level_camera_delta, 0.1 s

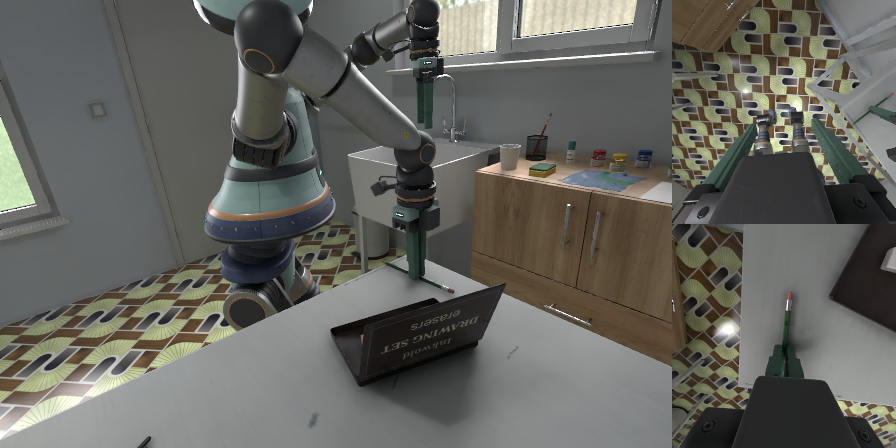R 118 370 641, 0 100 1, -78 0 -63, 6. L 199 140 948, 0 100 0, -2 0 -100, 80. Camera 384, -4 38 93, 100 9 0

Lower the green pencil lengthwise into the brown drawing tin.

R500490500500498500494 L500500500
